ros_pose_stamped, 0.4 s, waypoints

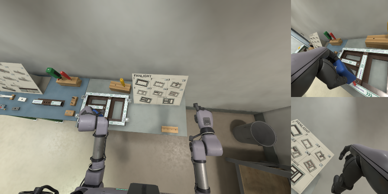R 402 -292 296, 61 -6 -79, 79 14 60, 31, tips 15 14 110, 24 78 111, 5 43 74, -11 40 66, -27 38 60. L 340 352 240, 1 -1 -100, -63 -78 1, 35, tips 17 -21 124, 23 -72 125, 5 -71 125, -12 -66 122, -32 -67 109. Base. Camera 216 5 945, 36 3 -93, 8 -100 0
right_pose: {position: {x: 0.4021, y: -0.2920, z: 0.2959}, orientation: {x: 0.628, y: 0.708, z: 0.193, w: 0.262}}
right_gripper: {position: 0.0312}
right_thumb: {thumb_x: 0.0153, thumb_y: 0.0145, thumb_z: 0.1100}
right_index: {index_x: 0.0237, index_y: 0.0782, index_z: 0.1106}
right_middle: {middle_x: 0.0050, middle_y: 0.0432, middle_z: 0.0738}
right_ring: {ring_x: -0.0113, ring_y: 0.0400, ring_z: 0.0660}
right_little: {little_x: -0.0271, little_y: 0.0377, little_z: 0.0596}
left_pose: {position: {x: 0.3403, y: 0.3520, z: 0.2403}, orientation: {x: 0.943, y: -0.332, z: 0.007, w: 0.005}}
left_gripper: {position: 0.0354}
left_thumb: {thumb_x: 0.0171, thumb_y: -0.0211, thumb_z: 0.1245}
left_index: {index_x: 0.0227, index_y: -0.0719, index_z: 0.1251}
left_middle: {middle_x: 0.0050, middle_y: -0.0712, middle_z: 0.1252}
left_ring: {ring_x: -0.0125, ring_y: -0.0658, ring_z: 0.1216}
left_little: {little_x: -0.0322, little_y: -0.0666, little_z: 0.1092}
base: {forward: 0.0000, left: 0.0000, turn_left: 0.000}

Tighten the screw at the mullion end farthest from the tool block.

right_pose: {position: {x: 0.4019, y: -0.2924, z: 0.2959}, orientation: {x: 0.628, y: 0.708, z: 0.192, w: 0.262}}
right_gripper: {position: 0.0311}
right_index: {index_x: 0.0237, index_y: 0.0783, index_z: 0.1107}
right_ring: {ring_x: -0.0114, ring_y: 0.0401, ring_z: 0.0655}
right_little: {little_x: -0.0273, little_y: 0.0375, little_z: 0.0589}
left_pose: {position: {x: 0.3406, y: 0.3517, z: 0.2412}, orientation: {x: 0.942, y: -0.335, z: 0.005, w: 0.007}}
left_gripper: {position: 0.0210}
left_thumb: {thumb_x: 0.0191, thumb_y: -0.0621, thumb_z: 0.1090}
left_index: {index_x: 0.0208, index_y: -0.0465, index_z: 0.1166}
left_middle: {middle_x: 0.0050, middle_y: -0.0574, middle_z: 0.1208}
left_ring: {ring_x: -0.0126, ring_y: -0.0662, ring_z: 0.1215}
left_little: {little_x: -0.0325, little_y: -0.0668, little_z: 0.1092}
base: {forward: -0.0002, left: -0.0004, turn_left: -0.001}
